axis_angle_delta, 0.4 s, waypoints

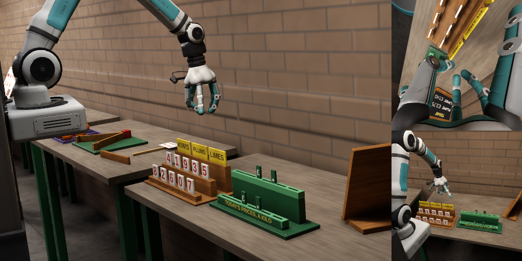R 584 74 280, 10 -6 -99, 98 -16 11, 20, tips 0 -20 145, 112 -36 130, 10 14 146, -10 14 146, -112 -36 130. Base. Camera -36 -1619 585, 32 93 -20, 94 -34 -9

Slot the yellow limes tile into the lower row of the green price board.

position: 1.4 -1.1 -3.1; rotation: -0.27 0.21 0.94 16.8; gripper: 0.3; thumb: 0.0 0.7 -0.2; index: -0.3 0.1 0.2; middle: -0.3 -0.4 -0.3; ring: 0.3 -0.4 -0.3; little: 0.3 0.1 0.2
base: 0.0 0.0 0.0
